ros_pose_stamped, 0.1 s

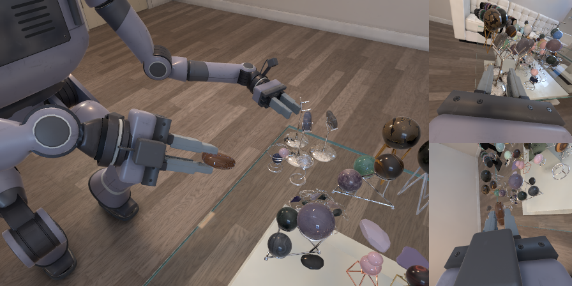R 569 45 283, 55 69 -46, 11 -61 -78, 20. L 519 503 89, 95 -26 -18, -25 -96 8, 31. Camera 787 -199 596, -48 59 -66, 80 61 -3
right_pose: {position: {x: 0.5690, y: 0.0453, z: 0.2834}, orientation: {x: -0.851, y: 0.079, z: -0.284, w: 0.435}}
right_gripper: {position: 0.0201}
left_pose: {position: {x: 0.5192, y: 0.5032, z: 0.0893}, orientation: {x: 0.766, y: -0.072, z: 0.630, w: 0.112}}
left_gripper: {position: 0.0315}

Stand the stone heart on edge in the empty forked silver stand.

right_pose: {position: {x: 0.5690, y: 0.0452, z: 0.2838}, orientation: {x: -0.851, y: 0.080, z: -0.285, w: 0.435}}
right_gripper: {position: 0.0002}
left_pose: {position: {x: 0.5333, y: 0.4992, z: 0.0812}, orientation: {x: 0.765, y: -0.072, z: 0.630, w: 0.112}}
